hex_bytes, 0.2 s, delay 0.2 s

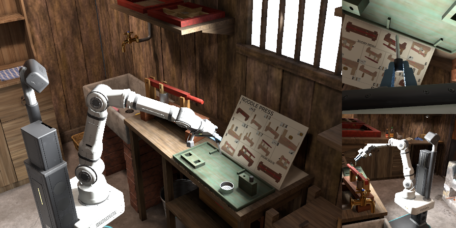R 155 937 1522, 62 70 35, -71 32 62, 16. Camera 1129, -2 47 88, 100 5 0

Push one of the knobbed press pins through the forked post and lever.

67C9F37A27DC7DF4F4EFF
